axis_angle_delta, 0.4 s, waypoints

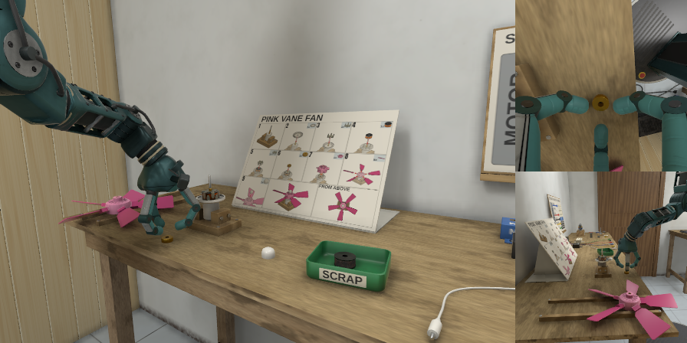R 218 267 803, 0 0 -100, -99 -11 0, 35, tips 0 -26 137, 22 13 136, -22 13 136. Base. Camera 362 -414 1035, 8 98 -16, 100 -9 -3

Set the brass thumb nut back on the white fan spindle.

position: 0.0 0.1 -2.5; rotation: 0.91 -0.41 0.02 0.1; gripper: 2.1; thumb: 0.0 0.8 0.0; index: -0.6 -0.4 0.1; middle: 0.6 -0.4 0.1
base: 0.0 0.0 0.0
